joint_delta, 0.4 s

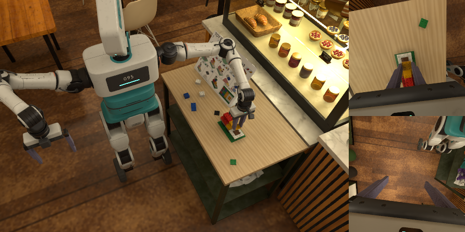R joints -9 119 25 107 -59 95 -153, 366 -392 1150, 0 0 -100, 0 100 0, 128. L joints 72 81 -82 93 -93 80 12, 405 497 891, -1 -1 -100, -1 -100 1, 31. Torso joints 398. Base. Camera 1078 -147 2146, -56 22 -80, 39 92 -2

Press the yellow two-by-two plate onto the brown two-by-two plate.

L492493497486491488520469 B500500500
